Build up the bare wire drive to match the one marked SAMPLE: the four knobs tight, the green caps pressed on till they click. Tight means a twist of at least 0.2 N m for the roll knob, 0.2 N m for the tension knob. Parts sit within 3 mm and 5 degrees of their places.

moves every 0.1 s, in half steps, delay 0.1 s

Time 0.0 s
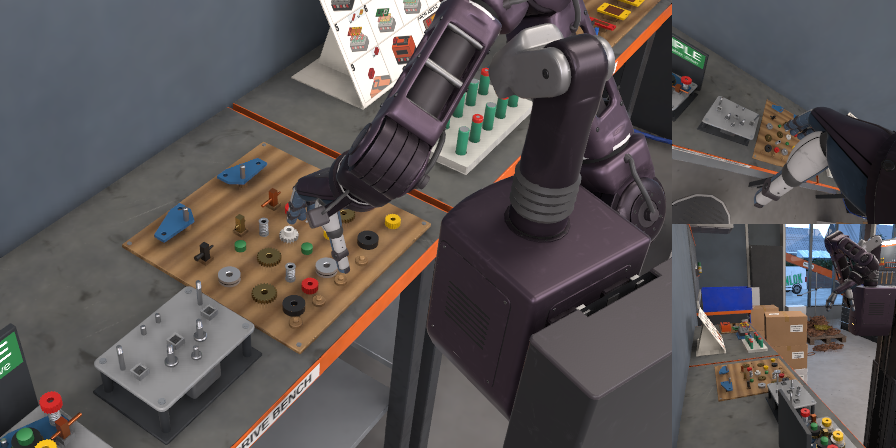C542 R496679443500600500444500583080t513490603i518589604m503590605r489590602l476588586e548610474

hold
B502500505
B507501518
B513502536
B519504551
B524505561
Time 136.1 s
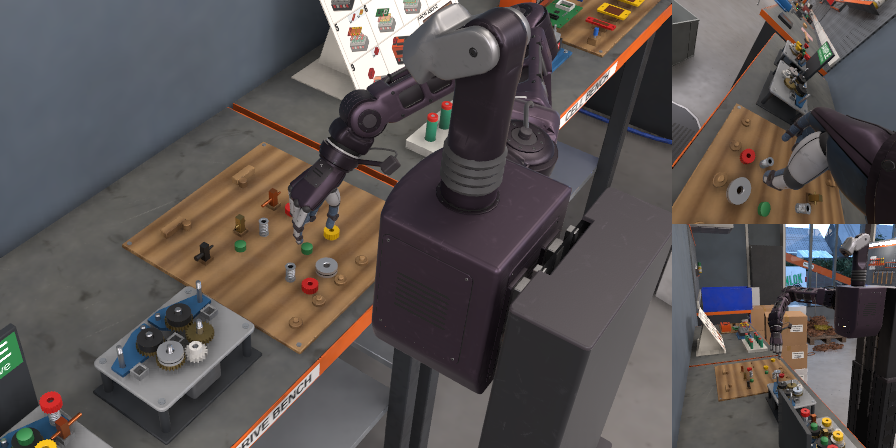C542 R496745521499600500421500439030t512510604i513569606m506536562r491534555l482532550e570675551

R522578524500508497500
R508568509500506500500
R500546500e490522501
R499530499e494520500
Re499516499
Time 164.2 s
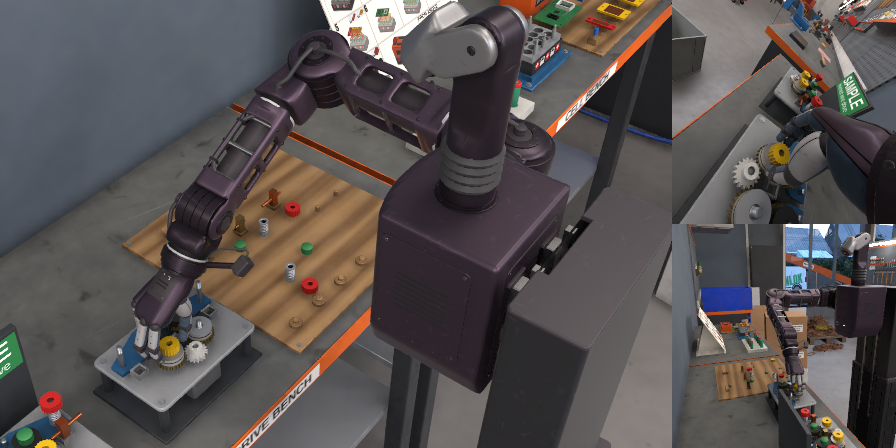C542 R444748462501600500439501421034t513516604i520562605m505563606r492534556l482533549e497675526

hold
R501498499500496500500
hold
hold
Rt500501500i500498500m500498500
Rt500505500i500495500m500494500
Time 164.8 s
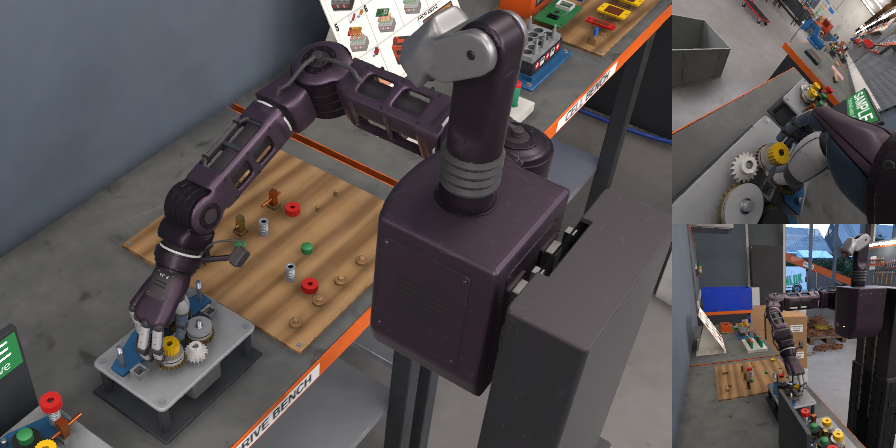C542 R444748462500600500449500414034t513516604i520562605m505563606r492534556l482533549e498680527

Ri500495500
Rt500504500i500494500m500494500
Rt499504500i500494500m500494500
Rt499504500i500494500m500494500
Rt500507498i499496498m500496498
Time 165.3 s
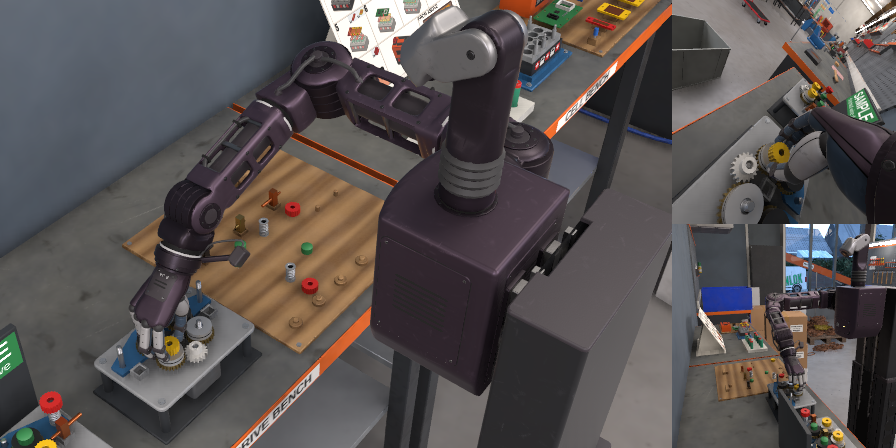C542 R444748462501600500449500414022t513520605i521555606m505555606r492534556l482533549e498680527

Rt502520493i498490496m500491495r500500498l501500499
R501500499t504532486i497485494m499486492l501500498
R501498499500512500500t504533485i497483494m499484492r500500497
R500498497500532500500t504533485i497482493m499484492l500500498e497476500
R502498496501548499500t503532486r500500498l500500498
R500498497500552500500r500500498
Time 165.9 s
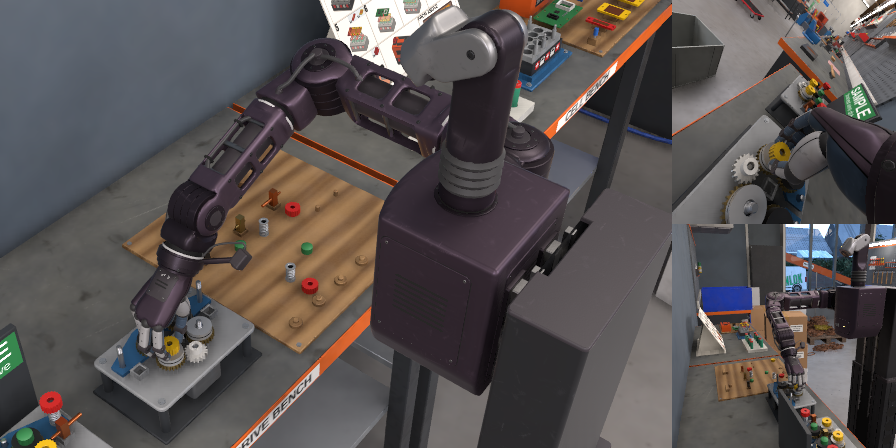C542 R445748462501600500442500419018t513523604i520555605m503554605r492534553l482533547e497678527

R500498497500554500500t502524491i498486495m502488495r500500498l500501498
R499498499500556500500t502523492i498487496r500500498e514556512
R499498499500556500500r500500498l500501498
R501498499501556501500t503527489i498486495m500487494r500501498
R501500499501554501500t504529488i498484494m500486493r500501498l500501498
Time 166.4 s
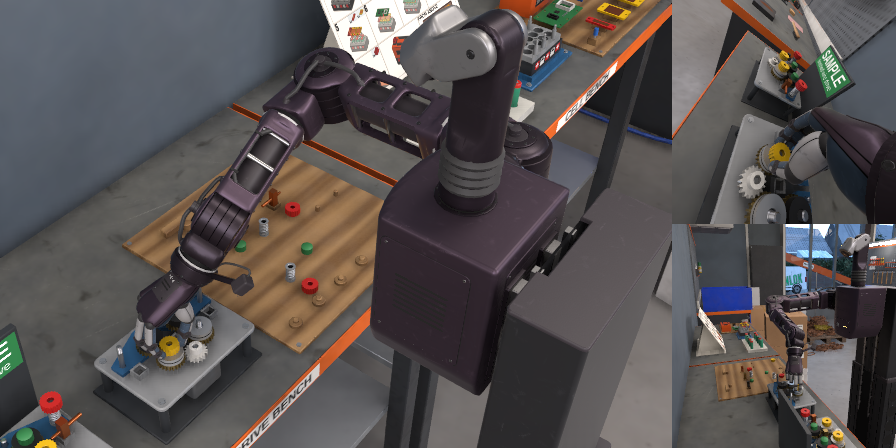C542 R444748462501600499412501453019t512522604i520554605m505554605r492534550l482534545e499684528

R501498499500554500500m500485493
R501498499500554500500t505530487r500501499e484512480
R500498497500554500500i497484494
R500498497500554500500t505531487m499484493e473494468
R503498497500554500500t506532486i497484494r500501499e469480463
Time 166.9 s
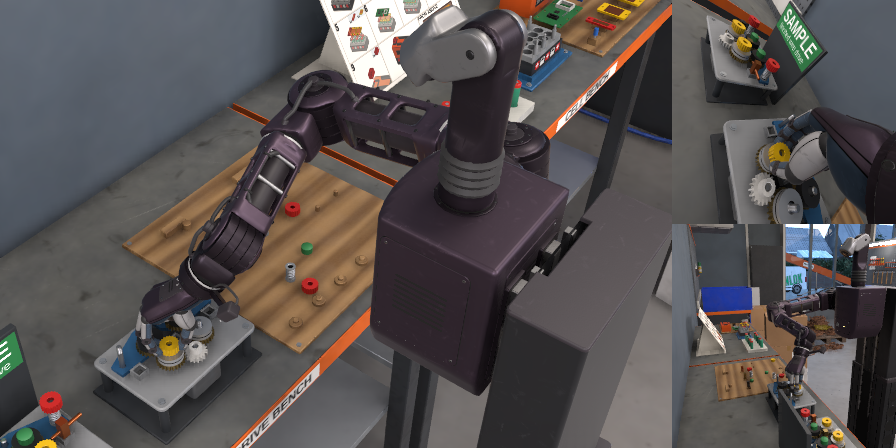C542 R444748462500600499400500497019t511522604i521554605m506554605r492535548l482535543e496690524

R503498497503554500500i497483494m499483492e462462456
R502500496501554499500t508533485i497483493e460444450
R502500496500554500500e457428439
R503498497500554500500
R503498497500542500500t512533485m497481491e473442444
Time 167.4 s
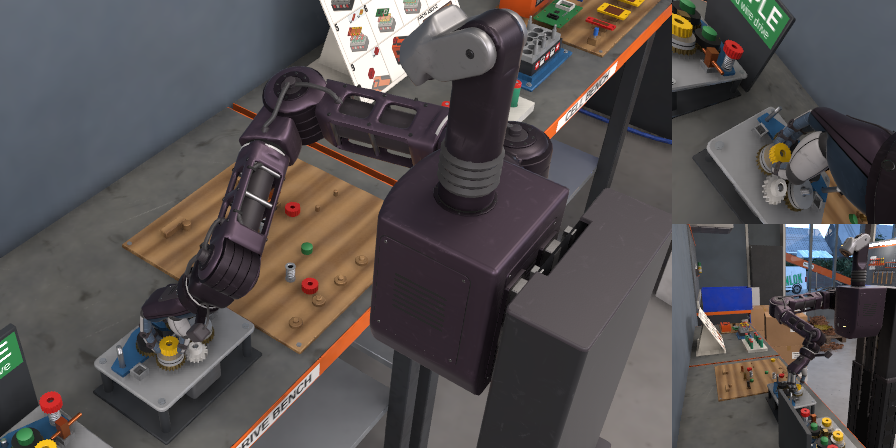C542 R444748462500600499409500541018t508523604i521552605m507555606r492536547l482535543e487680513

R501498499501522499500
hold
R503498500t514533485
hold
Rt510524491i497489496m500487494
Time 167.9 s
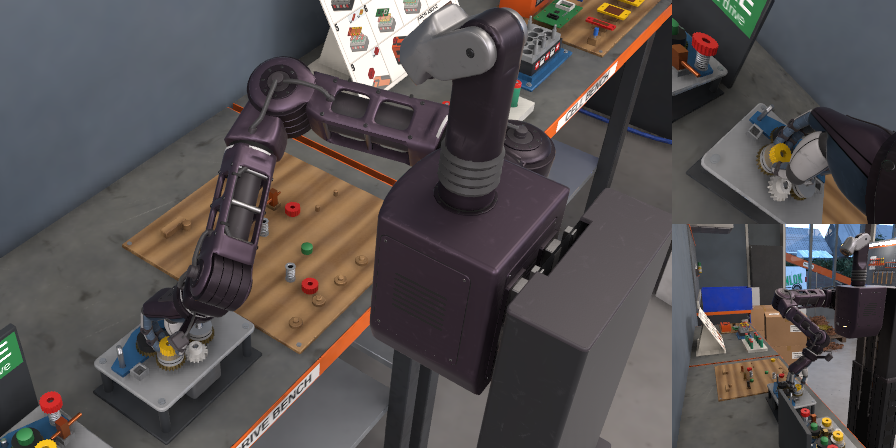C542 R444748462500600500418500557018t508523604i521552605m505555606r492536547l482535543e484673505

Rt502508498i499497499m500496499
Rt499499500i500501500m500501500
Rt499497500i501503500m499503500
Rt500495500i500505500m499505500
Rt503493500i500508500m500508499r500498502l500499501
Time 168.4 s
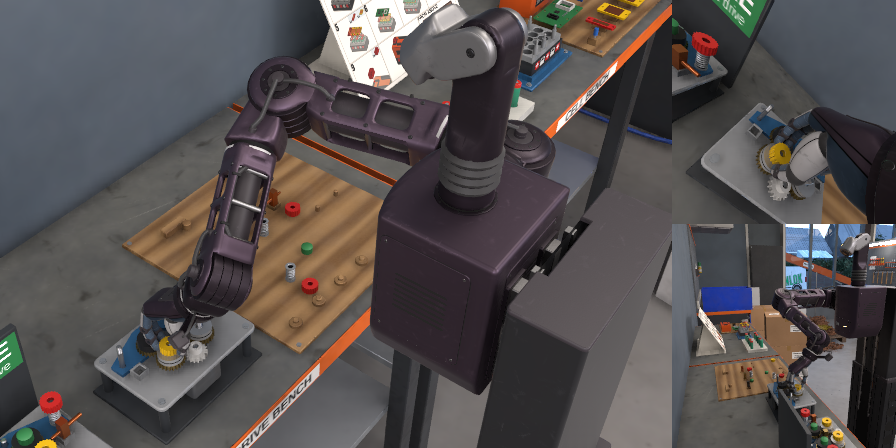C542 R444748462500600500418500557024t508520604i521556605m505558606r492536547l482535543e484673506

Rt504495500i499507500m500505499r500498505l500498505
Rt503498500i499504500r500499504l500499503
Ri499501500m500499500r500500503l501499505
Rt501501500r500500502
R501500499500490500500l501499503
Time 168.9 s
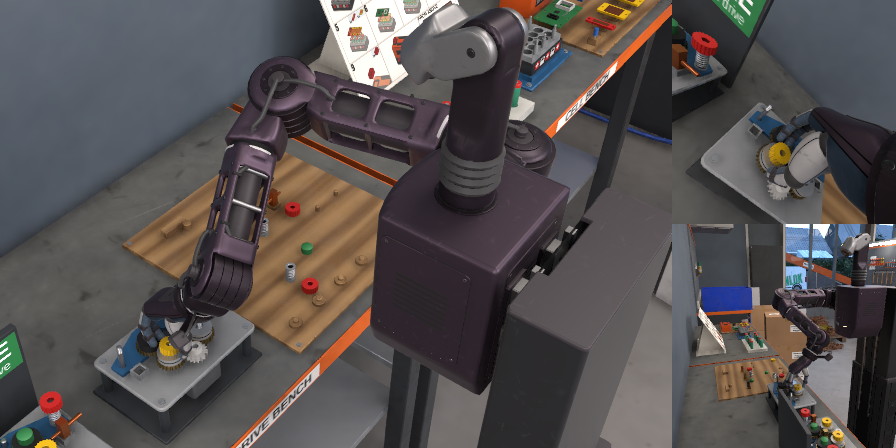C542 R444748462500600500418500557035t511515604i520563605m505563605r492534552l482533548e484673506

R501500499500454500500r500500502e521522546
R500500500500418500500l500500501e537522575
R501500501499396501500r500500502
R503498500499388501500e544488568
R503498497500388500500e543486561
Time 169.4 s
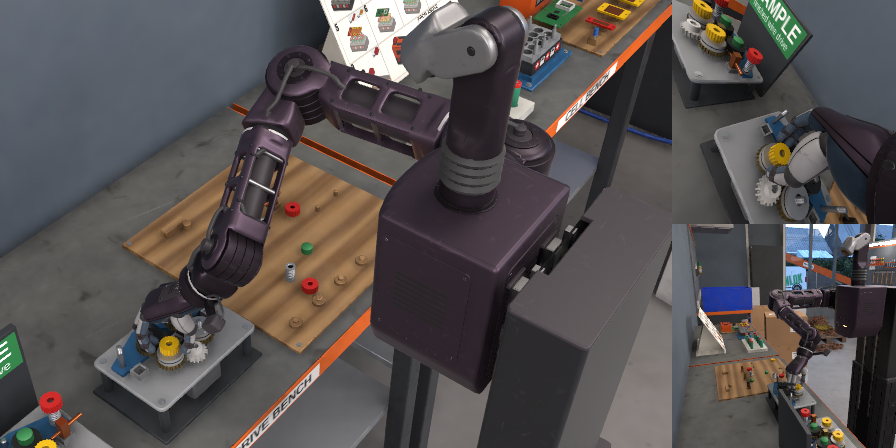C542 R444748462500600500400500507034t512516604i520563605m505562605r492534555l482533550e489675516

R500498497500396500500e531484539
R499498499499432501500
hold
hold
hold
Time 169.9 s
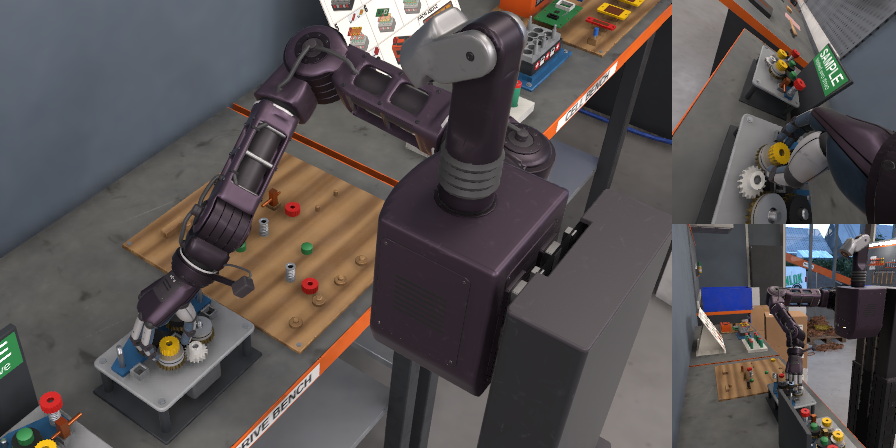C542 R444748462500600500413500451034t512516604i520563605m505562605r492534555l482533550e495672524

Rt500504500i500495500m500495500
hold
Ri500495500m500495500
Rt500503500i500495500m500495500
Rt500503500i500495500m500495500
Ri500495500m500497500
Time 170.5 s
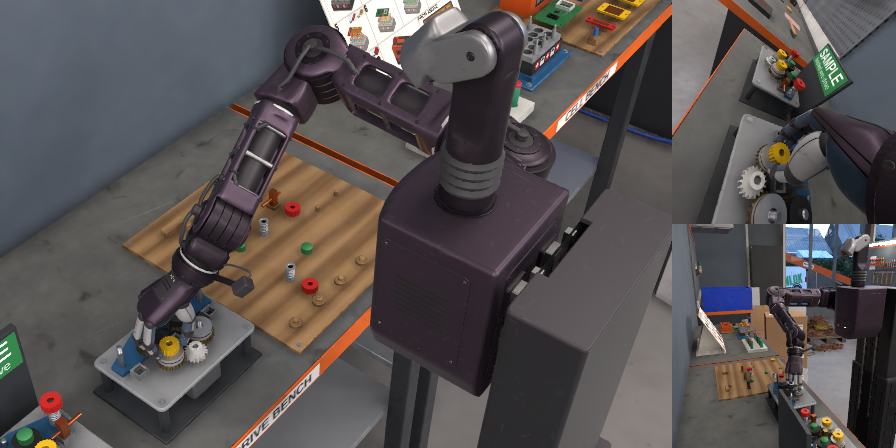C542 R444748462500600500413500451024t512520604i520557605m505557605r492534555l482533550e495672524

Rt501506499i500497499m500497498
Rt502518495i499492497m500491496r500500498l500500498
Rt503529489i498487495m500486494
Rt504530488i498486495m500486494r500500498l501500498
R500498497500504500500t504530487i497484494m499484493r500500498l501500498
R502498496500522500500r500500498
R500498497500542500500r500500498l500500498
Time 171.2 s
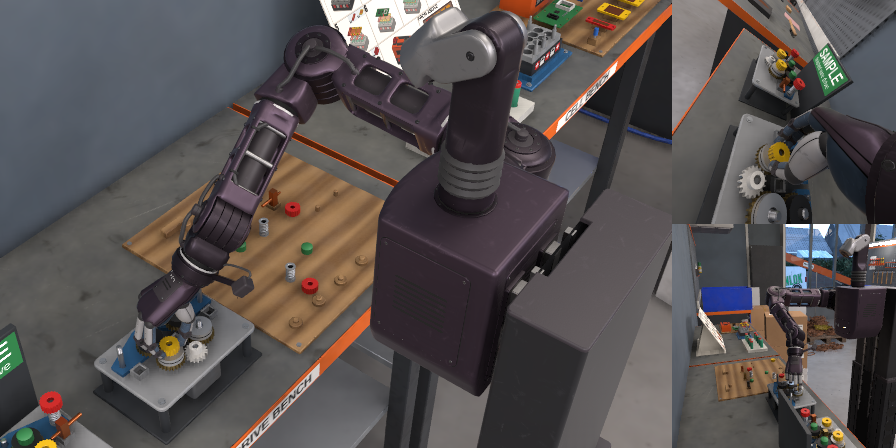C542 R444748462500600500413500451019t512523604i521554605m505554605r492534553l483533548e495672524

R499498499500552500500r500500498l500500498
R500498500500554500500
R500498500500554500500i498485495r499500498l500500498
R500500500500554500500
R500500500500556500500t510530488r500501498l500501499e479516468
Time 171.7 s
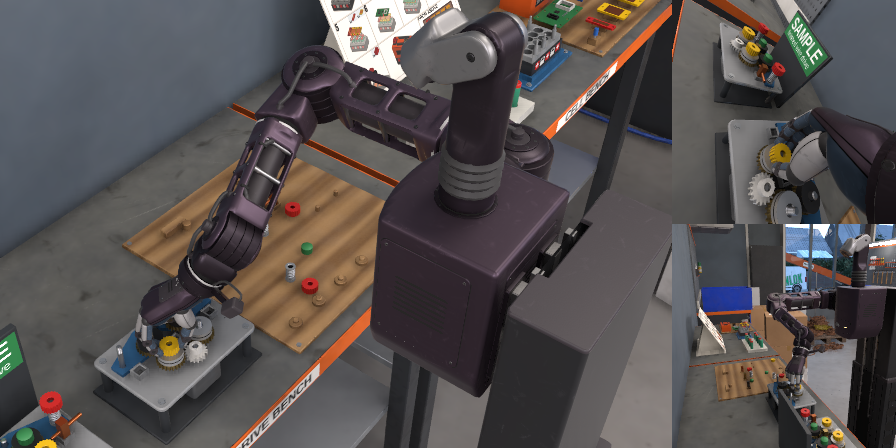C542 R445748462500600499401500489018t507523603i520553605m504555605r492534550l482533545e494680523

R501498501503552500500t512530487l500501499e476500465
R503498500503540500500e477488467
R503498500501528499500t514529487m501483492r500501499l500501499e484486477
R503498500500520500500e487482480
R503498500500518500500t516529487i496486494r499501499
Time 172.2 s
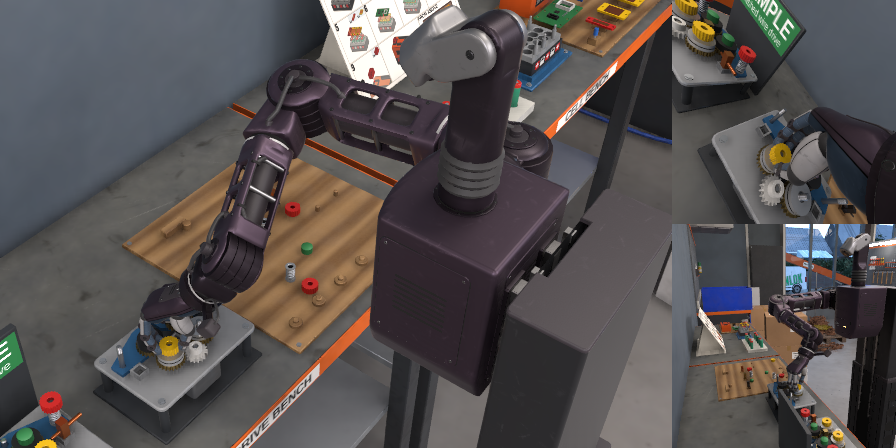C542 R444748462500600500403500526017t505524603i521552605m504555605r492535548l482534543e490681516

R501498499500518500500
R501500499500496500500t517530487
hold
Rt518530486r500501500
hold
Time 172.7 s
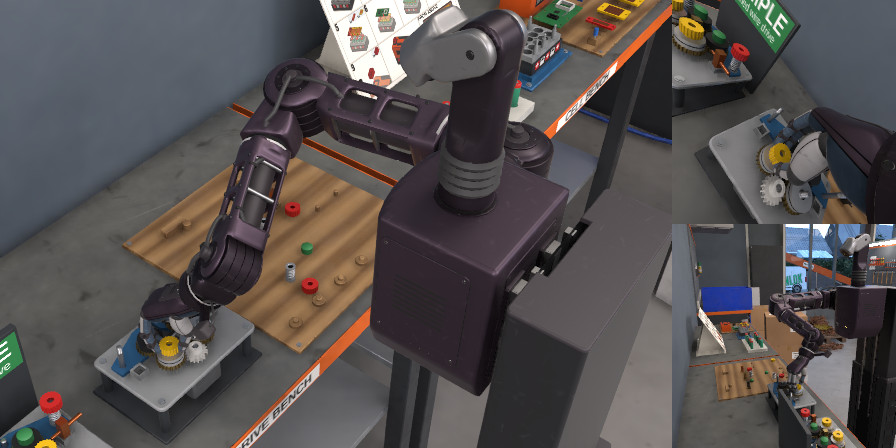C542 R444748462499600499404500529017t507523603i520553605m506555605r491536547l482535543e489679515

hold
R503498497t511518495i498491497m499490496
R501496499t501502500i500499500m500499500e497484497
Rt500498500i500502500m500502500e495478494
R501496499t500496500i500504500m500504500
R503494497t502492500i500509500m500508500r500499501l500500501e497488494
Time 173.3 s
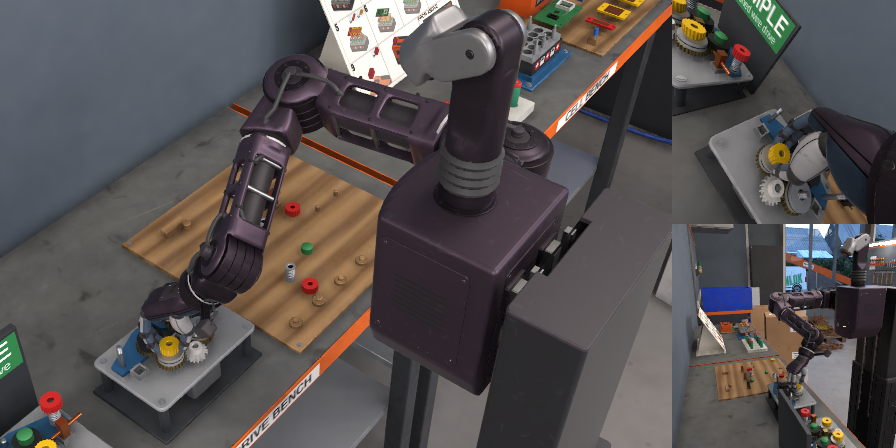C542 R444748462499600499404500529021t506521604i521554605m506556606r491536547l482535543e489677515

R503492497500500500500t505492501i500510500m500508500r500498505l500499503e499484499
R503478500t505496501i499506500m500504500r500499503
R508462509r500498503l501499504e507454507
R531458534500496500500t502501500r500499504l500500503e526438531
R556462560500492500500e549440559
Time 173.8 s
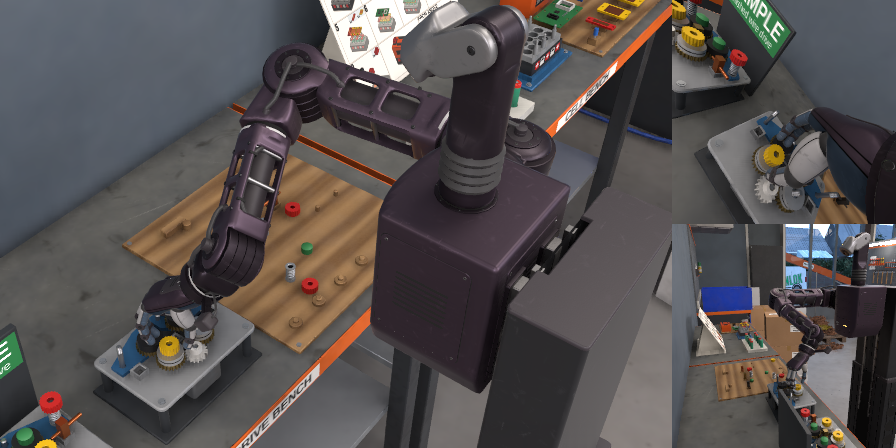C542 R445744463499600499404500529037t511514604i520564605m505564606r491534551l482534546e489672515

R575478578500488500500e569462583
R580496587501482499500r500500502l500500501
R583508590501480499500
R581510588500480497500
R583510587500480497500l501499501
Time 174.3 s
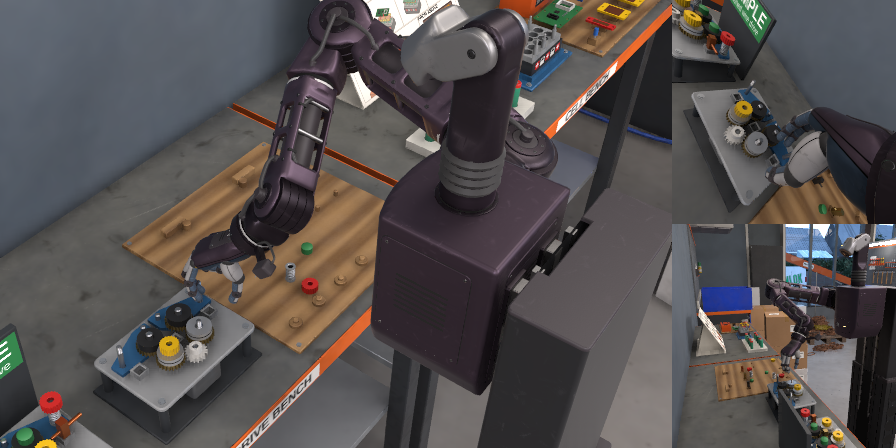C542 R462740481499600500402499518037t512515604i520564605m505564606r492533555l481534549e506664533

R582508585501480499500e648520581
R582508585500478500500e673540569
R580508587500480500500e686544551
R581510588501480499500e687540526
R580508587501480499500e682530503
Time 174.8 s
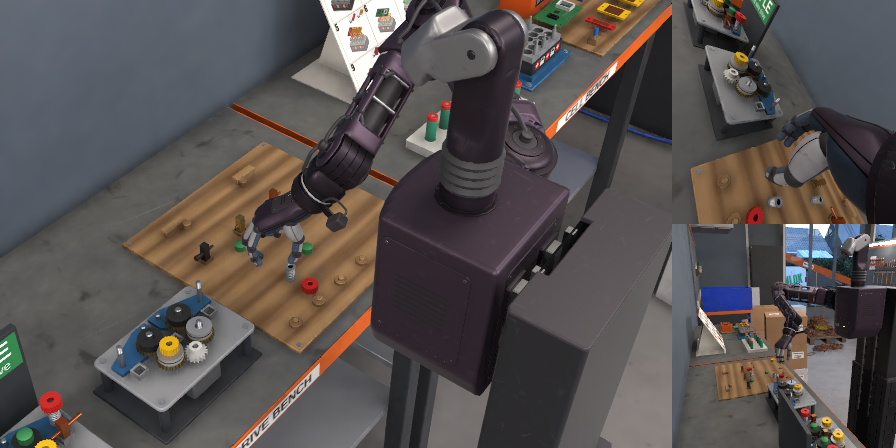C542 R482742503500600499400500500036t512515604i520564605m505564606r492533556l482533550e544670552

R580510587501478499500e678528483
R580508587501478499500e661528465
R579508588500480500500e641530455
R579508588501480499500
R579510588501478499500
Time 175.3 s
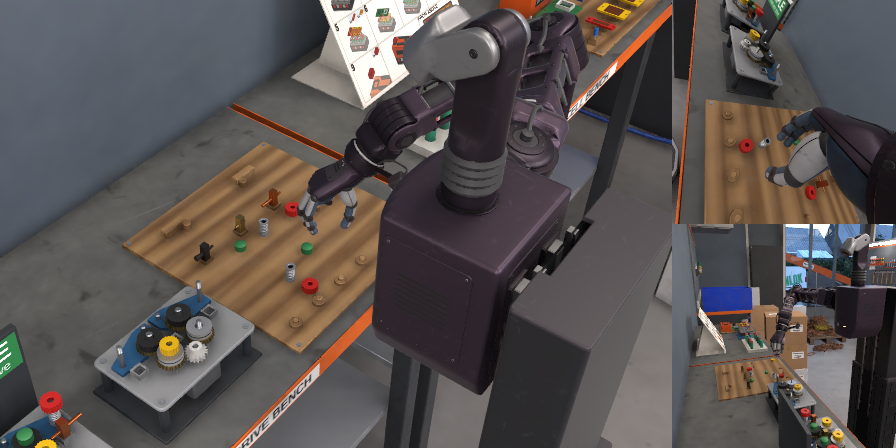C542 R502744525500600499401500483036t512515604i520564605m505564606r492533556l482533550e585677547

R579508585501478499500
R579510585500478500500
R577514584500478500500
R566532572501478501500
R551552559503480500500
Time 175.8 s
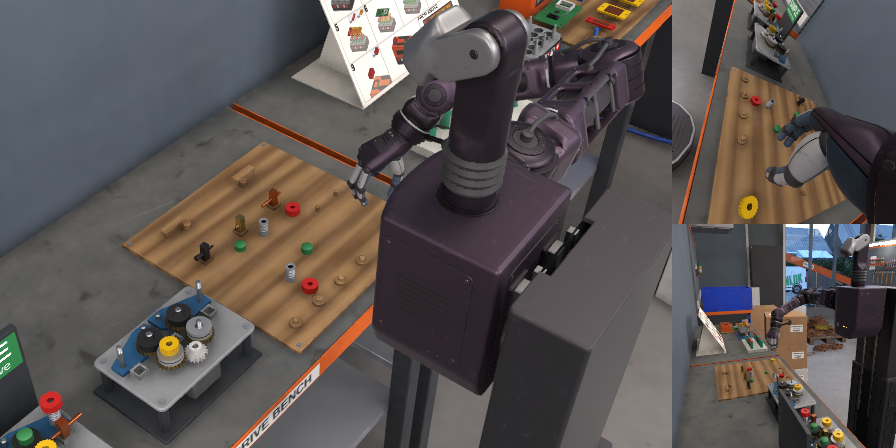C542 R522747546500600499406500467036t512515604i520564605m505564606r492533556l482533550e602681537

R530562535501486499500
R512560516
R503546503
R501530499
R500514497
